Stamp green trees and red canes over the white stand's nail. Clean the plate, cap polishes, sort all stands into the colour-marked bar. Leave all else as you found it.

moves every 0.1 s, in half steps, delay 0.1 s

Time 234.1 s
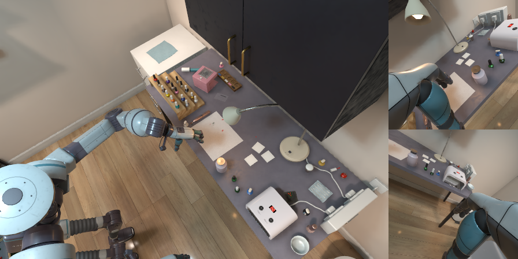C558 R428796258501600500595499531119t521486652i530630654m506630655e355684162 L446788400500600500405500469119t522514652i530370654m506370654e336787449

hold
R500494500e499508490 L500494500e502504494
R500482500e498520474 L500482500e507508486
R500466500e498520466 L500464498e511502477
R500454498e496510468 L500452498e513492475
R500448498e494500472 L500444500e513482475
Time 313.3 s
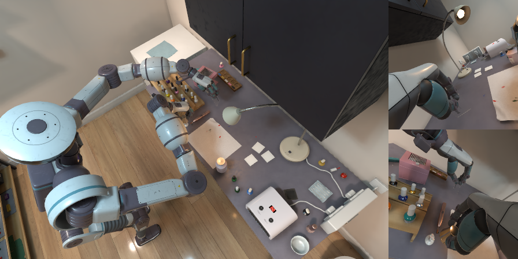C558 R435798454496600501593503537023t522535653i533579654m509579655e453782339 L482801490539589477423545545000t523447650i533431654m508432653e335752503

R532488434510498535500e514524409 L568544564505484510500
R530490434512498539500t501510498m500496499e510524405 L568544562504484508500
R528490438512498539500t501511498i499494499 L551546549504486506500
R526492440512498537500t501512497m500495498 L532548532504490504500
R527494442512498537500 L515538517
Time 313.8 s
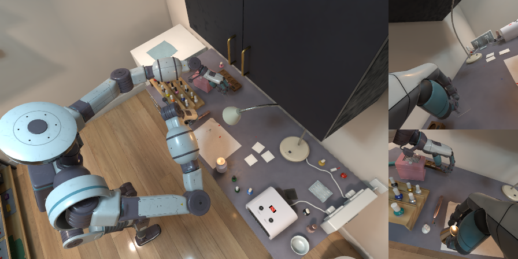C558 R441795438465593511587528540023t522536653i533580655m509579655e454789315 L497814505534593484415538537000t523447650i533431654m508432653e354755493

R527494444512498537500 L504526506t501484493i498510496m500508496
R527492448514500537500 L500514500t500495498i499504499m500503499
R527494452514500537500 Lt500501500i500499500m499500500
R527496454514498539500 Lm500499500
R527496456512498537500 Lt500501500i500499500
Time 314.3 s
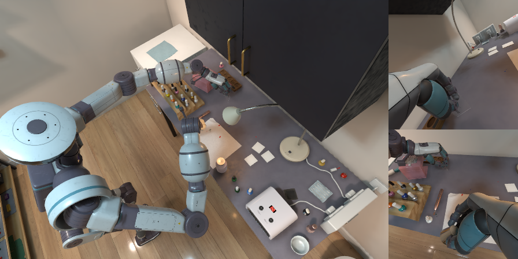C558 R446792424436574521573550547023t522536653i533580655m509579655e450795297 L498818506535593485415538536000t523448651i532430654m508431653e355757491

R528496460512498537500 Lm500499500
R526494462514498537500 L498500502t500502500i500498500m500497500
R526494464514496537500 L486506507t499509501i501493500m500492500
R528494468514496535500 L475512510t499512502i501492500
R526496474512498533500 L469516514t499510502i501496500m501495501
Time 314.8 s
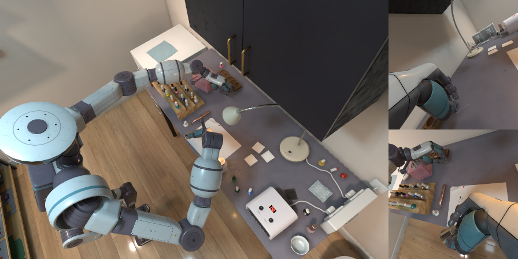C558 R452789414415546527552564556023t522536653i533580655m509579655e444801288 L497820507534593486414537536009t523454651i533425654m508426653e353758493

R523496481510498529500 L469512512
R519496485507498524500 L469508514t499502501
R519494487507498522500t500509498 L469500512t499503500i500498500m500498500
R523494487510496525500t500507499i499495499m500496499 L477474509t500503500i500497500m500496500
R529494484510496531500 L486446505t500502500i500498500m500498500
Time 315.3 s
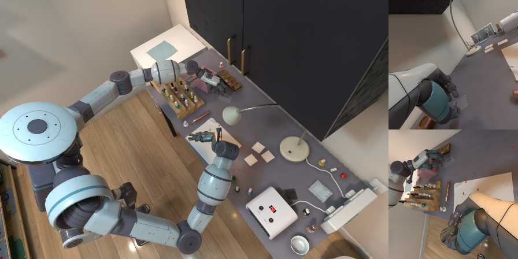C558 R457787409407522528535569563023t521536653i533579655m509579655e442804287 L489821511535593486414537536021t521463653i534421654m509421654e344758497

R533492486510496535500t501508498 L496434502t500504500i500496500m500496500
R535490488510496535500 L498444500
R530492492510494529500 L498468500
R522494495507496522500
R510498497
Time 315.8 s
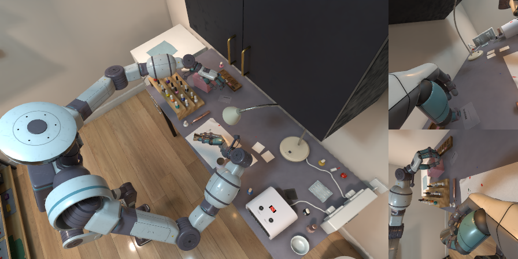C558 R465783406403492525512570571023t521536653i533579655m509579655e440806293 L487808511535593486414537536030t521467653i534417654m509417654e342751500

hold
R500498500
hold
hold
R500502500
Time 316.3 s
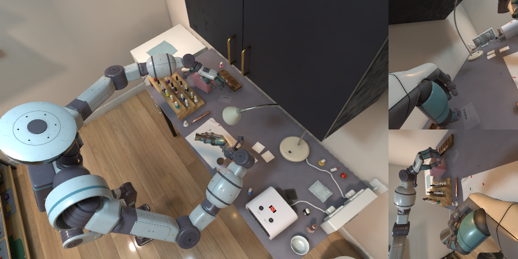C558 R466783406404489524510570571023t521536653i533579655m509579655e440806293 L487809511535593485414538536030t521467653i534417654m509417654e342752500

R500502500 L502500500
R500502500 L502500500
hold
hold
hold
L497506478502506504500t500501500m500499500
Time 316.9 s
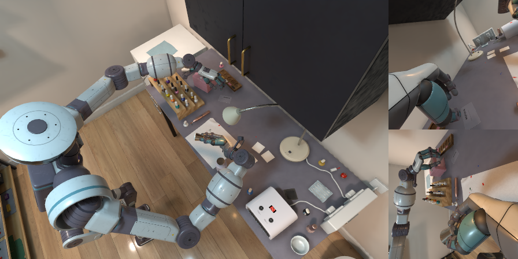C558 R466783406404489524510570571023t521536653i533579655m509579655e440807293 L488809511535593485414537536030t521467653i534417654m509417654e342752500

L495512452506512506500t500502500i500498500m500498500
L491516424509520509500
L488520409511524513500t500502500i500498500m500498500
L488522399511526515500
L488524395511528515500t500502500i500498500m500498500
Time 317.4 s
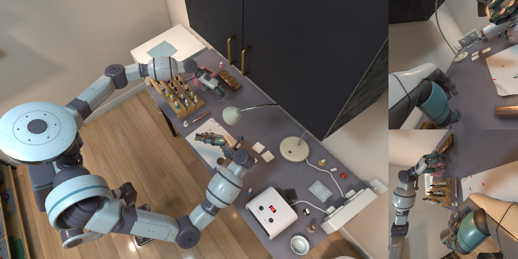C558 R466783406404489524510570571023t521536653i533579655m509579655e440807293 L485813492524596488419526553035t521469653i534414654m509414654e344748500

L488526395511530515500
L490524394511528515500t501502500i500498500m500498500
L487524393511528515500t501502500i500498500m500498500
L487526393511528515500t500503500m500498500
L488524395511528515500i500498500m500498500
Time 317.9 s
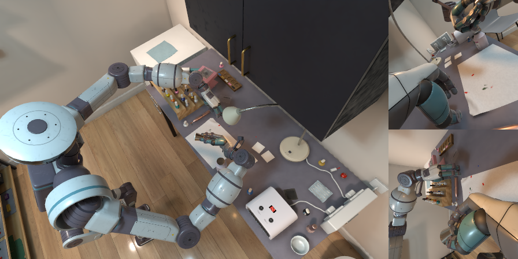C558 R466783406404489524510570571023t521536653i533579655m509579655e440807293 L480820464509600495434510574040t521472653i534412654m509411654e352745496

L488526401509526515500
L491532426507520510500
L495540456504512506500
L497538484
L498530496
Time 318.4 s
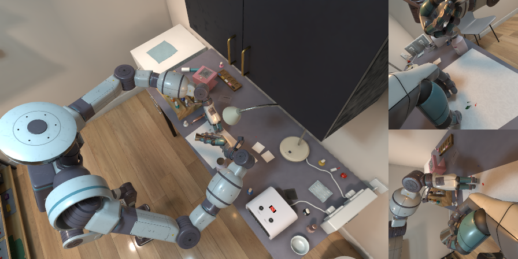C558 R466783406404489524510570571023t521536653i533579655m509579655e440807293 L478829448500600500445500584043t521473653i534410654m509410654e360746491

L498518500
L500506500
hold
Lt501501500
Lt501501501i500499501
hold
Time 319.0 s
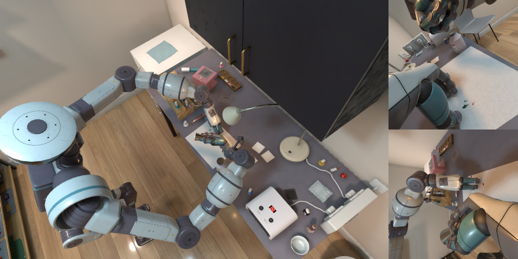C558 R466783406404489524510570571023t521536653i533579655m509579655e440807293 L478831448500600500445500583043t521474653i534410654m509410654e361747491

hold
L505504510500502500500
L509506519
L512506527500502500500
L514506531500504500500
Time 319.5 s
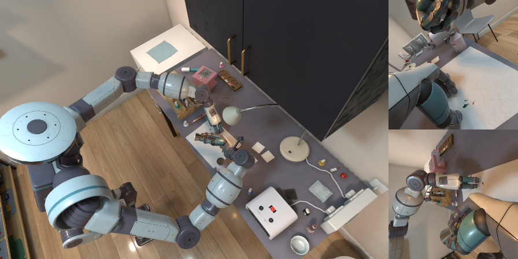C558 R466783406404489524510570571023t521536653i533579655m509579655e440807293 L479831450500600500446500584043t523474654i534410655m509410654e362748490

L516506533500506500500t499502500
L514506533500506500500
L514506533500506500500t498502499
L514506531500506500500i500499499
L509504519t498502500
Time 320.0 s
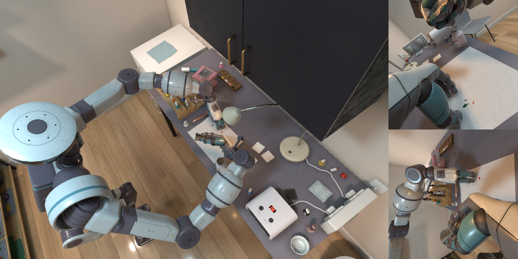C558 R466783406404489524510570571023t521536653i533579655m509579655e440807293 L483831458500600500450500587043t522474653i534410655m509410654e366750486

L503504510
hold
Lt500499500m500501500
Lt501494499i500502500m500503499
L500496502t501491499i499504500m500504499
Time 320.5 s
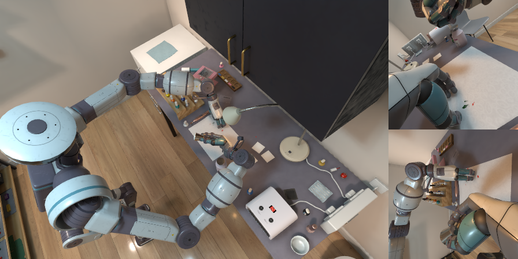C558 R466783406404489524510570571023t521536653i533579655m509579655e440807293 L483831459500600500451500587044t521474653i534409654m509411654e367750486

L498474500498498498500t501493499
L492450498496496494500i500502500
L482432497487490487500t500502500i500499500m500499500e445474543
L471430492481486481500t499507501i501497500m500496501e419486553
L463434490477484477500t499509501i500496500m500495501
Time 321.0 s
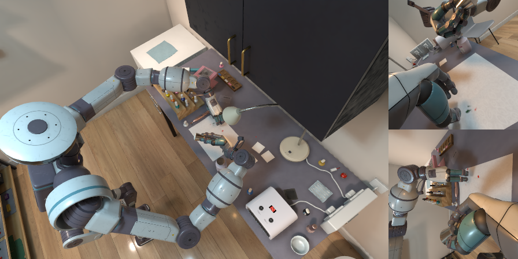C558 R466783406404489524510570571023t521536653i533579655m509579655e440806293 L480818458508599493446510584037t522469652i533411654m509413654e356745494

L461444486474484476500
L459446484474484476500t500504501m500497501
L455446479474482476500t500503500i500498500
L450446473474482476500m500498500
L448448471475484478500
